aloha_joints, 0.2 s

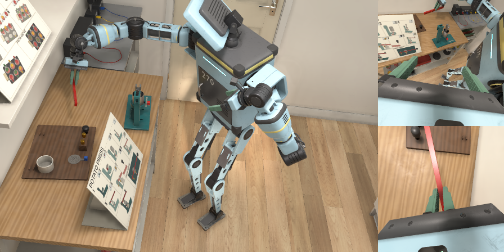R joints 97 55 -88 52 -72 67 -78, 617 -489 150, 36 29 -89, 90 -36 25, 11. L joints 75 67 -11 121 -51 91 -8, 309 254 444, 16 -76 -63, -97 -25 5, 110. Torso joints 501. Base. Camera 1274 1127 1533, -49 -53 -70, -79 60 10
[1.305, 1.162, -0.186, 2.112, -0.886, 1.594, -0.144, 1.00, 1.699, 0.952, -1.530, 0.912, -1.260, 1.173, -1.356, 0.10, 0.501, 0.000, 0.000, 0.000]

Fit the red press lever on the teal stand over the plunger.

[1.303, 1.163, -0.185, 2.112, -0.885, 1.594, -0.144, 1.00, 1.724, 1.039, -1.545, 1.107, -1.296, 1.167, -1.216, 0.00, 0.501, 0.000, 0.000, 0.000]
